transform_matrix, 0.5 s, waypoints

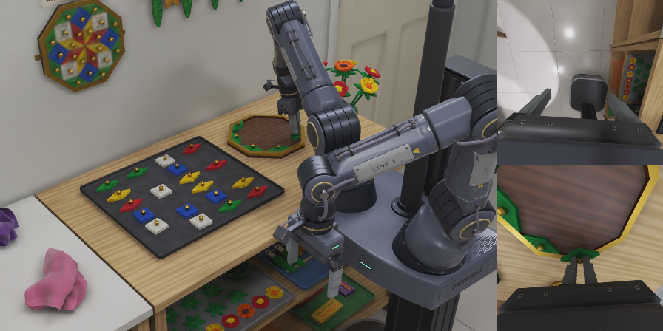R -154 -596 62, -8 19 -98, -92 -39 0, 11. L 422 140 280, 0 0 -100, 0 -100 0, 110. Base. Camera 1109 868 1189, -49 -67 -55, -81 59 0
right matrix: 0.378 -0.922 -0.080 -0.154 -0.902 -0.386 0.192 -0.596 -0.208 0.000 -0.978 0.062; gripper: 0.011
left matrix: 1.000 0.000 -0.001 0.422 0.000 -1.000 0.001 0.140 -0.001 -0.001 -1.000 0.280; gripper: 0.110
base: 0.000 0.000 0.000

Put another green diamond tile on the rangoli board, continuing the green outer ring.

right matrix: 0.378 -0.922 -0.080 -0.154 -0.902 -0.386 0.193 -0.593 -0.208 -0.001 -0.978 0.040; gripper: 0.007
left matrix: 1.000 0.000 -0.001 0.422 0.000 -1.000 0.000 0.140 -0.001 0.000 -1.000 0.280
